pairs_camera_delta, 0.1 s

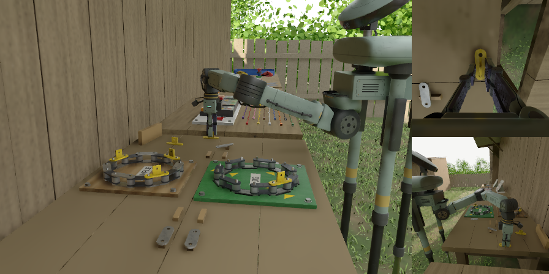R 22 -22 1630, 0 97 25, 20 -24 95, 18. Base. Camera 412, 0 -97 -25

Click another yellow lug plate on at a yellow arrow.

position x=+0 y=+2 z=+1 | base forward=+0 left=+0 turn_left=+0.0
